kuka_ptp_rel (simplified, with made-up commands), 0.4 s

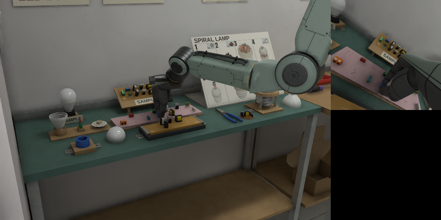R joints 36 7 86 -24 -59 38, 500 -371 31, 3 -6 -100, 38 -92 7, 0, tips 20 45 148, 22 68 150, 8 53 81, -13 49 72. Torso joints 757. Base. Camera 482 715 472, 0 -93 -37, -100 0 1

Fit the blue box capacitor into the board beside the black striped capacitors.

PTP_REL {A1 -0.21, A2 -0.35, A3 3.80, A4 0.65, A5 -3.22, A6 -1.36}
SET_middle({middle_x 0.2, middle_y 0.1, middle_z -3.2})
SET_ring({ring_x 0.0, ring_y 1.2, ring_z -3.1})
